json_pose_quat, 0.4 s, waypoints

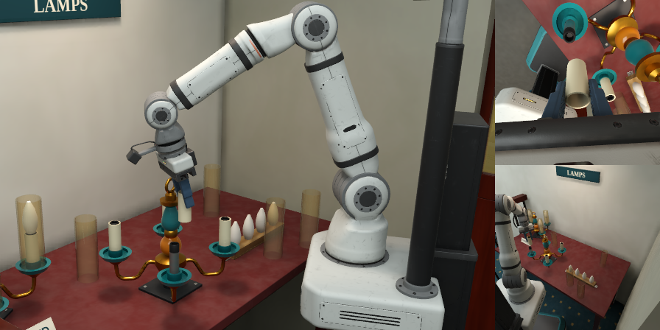R 458 99 297, -21 -17 -96, 63 -78 0, 30. Camera 92 1384 809, 16 -94 -30, -98 -18 4
{"arm": {"position": [0.458, 0.099, 0.297], "rotation": [0.044, 0.934, 0.330, -0.128], "gripper": 0.030}}

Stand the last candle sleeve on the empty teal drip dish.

{"arm": {"position": [0.475, 0.127, 0.271], "rotation": [0.045, 0.931, 0.341, -0.124], "gripper": 0.025}}
